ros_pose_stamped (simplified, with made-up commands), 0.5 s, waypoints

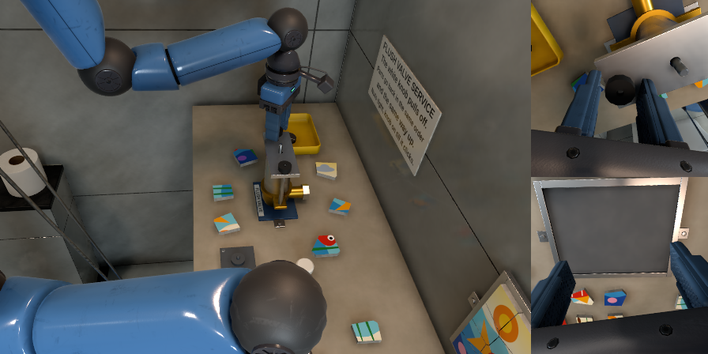R 328 -324 198, 0 0 -100, 0 100 0, 94. L 519 210 169, 0 0 -100, -69 -73 0, 37. Base. Camera 253 -473 722, 25 68 -69, 96 -29 6
right_pose: {position: {x: 0.3275, y: -0.3241, z: 0.1978}, orientation: {x: 0.000, y: 1.000, z: 0.000, w: 0.001}}
right_gripper: {position: 0.0940}
left_pose: {position: {x: 0.5189, y: 0.2097, z: 0.1687}, orientation: {x: 0.929, y: -0.369, z: -0.001, w: 0.001}}
left_gripper: {position: 0.0366}
base: {forward: 0.0000, left: 0.0000, turn_left: 0.000}

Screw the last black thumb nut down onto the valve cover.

right_pose: {position: {x: 0.3273, y: -0.3241, z: 0.1982}, orientation: {x: 0.000, y: 1.000, z: 0.000, w: 0.000}}
left_pose: {position: {x: 0.5189, y: 0.2092, z: 0.1692}, orientation: {x: 0.992, y: -0.123, z: -0.001, w: 0.002}}
left_gripper: {position: 0.0156}
base: {forward: 0.0002, left: 0.0001, turn_left: 0.000}
